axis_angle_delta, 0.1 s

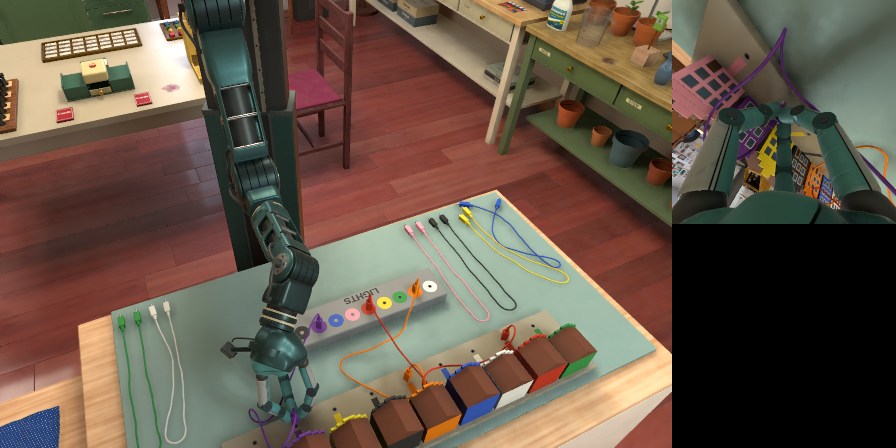R 648 170 901, 47 19 -86, -70 67 -23, 2, tips 0 -13 152, 1 1 149, -12 7 152. Base. Camera 1017 253 1708, -72 -2 -70, -2 100 0

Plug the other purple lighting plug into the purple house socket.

position: 0.1 -0.1 -0.3; rotation: -0.37 0.87 0.31 0.1; gripper: 0.0; thumb: 0.0 1.1 -0.5; index: -0.7 -0.4 -0.5; middle: 1.5 -0.8 -0.9
base: 0.0 0.0 0.0
